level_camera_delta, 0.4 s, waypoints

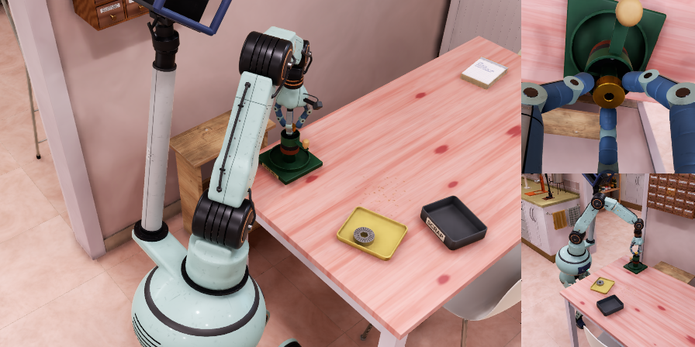R 95 1166 1501, 0 100 0, -94 0 -35, 32, tips 0 -24 147, 21 12 146, -21 12 147. Base. Camera 2056, 0 67 74, 100 0 0

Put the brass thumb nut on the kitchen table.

R500500500500596500502t500499500i501501500m500500500 B500500500
